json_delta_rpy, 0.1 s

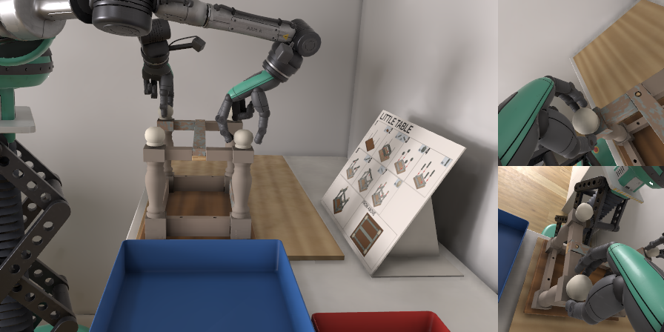R 437 -438 251, 1 -1 -100, -79 62 -1, 44, tips 15 18 124, 24 76 125, 7 76 125, -10 41 63, -21 39 57. L 375 -99 250, 0 0 -100, -37 -93 0, 43, tips 16 -17 125, 24 -75 125, 7 -76 125, -10 -40 62, -21 -39 57. Base. Camera 25 -1293 459, 43 86 -27, 90 -44 4

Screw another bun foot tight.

{"right": {"middle": {"middle_x": -0.9, "middle_y": -1.3, "middle_z": 0.0}, "ring": {"ring_x": 0.1, "ring_y": 0.1, "ring_z": 1.1}}, "left": {"grip": 0.44}}
